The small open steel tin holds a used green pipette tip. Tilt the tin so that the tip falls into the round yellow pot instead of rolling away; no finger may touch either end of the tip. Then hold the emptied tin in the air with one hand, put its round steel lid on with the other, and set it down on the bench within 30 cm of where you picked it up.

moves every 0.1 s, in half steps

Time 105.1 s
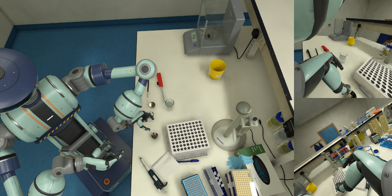C562 R452717309556538574580497440034t515513624i515580626m506544574r490540566e350743245 L484776360563574477466500406034t515487624i515419625m506456574r490460566e482704401

R560600549489486507500 L513490617519496549500
R559598547488486507500 L515498624520498552500
R561600547488486507500 L517500626521498554500
R561600547489486507500 L512508614517496547500
R561600547489486507500 L508516598514496538500
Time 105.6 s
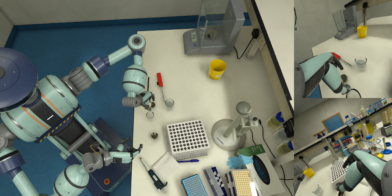C562 R469744321543549576588497452034t515513624i515580626m506544574r490540566e360752254 L487777390524597491468499405034t515487624i515419625m506456574r490460566e468713449

R562598545489486507500 L501526575509496519500
R560598545489486509500 L495536551502496501500
R554598543489488507500 L490542528498496487500
R548592541490490505500 L486542512496498480500
R537586536493492504500 L489532503495498482500
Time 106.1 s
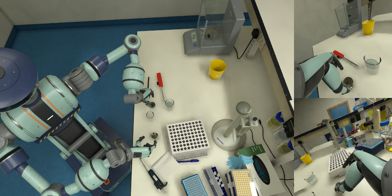C562 R484771332530558575593499463034t515513624i515580626m506544574r490540566e372754266 L485787399528596492471500404034t515487624i515419625m506456574r490460566e459723459

R526580531495494503500 L491522502496498486500
R515570525e524502530 L495510503
R506552521499500502500e520488516 L497502503
R500536515e515482506
R495522511e513488506
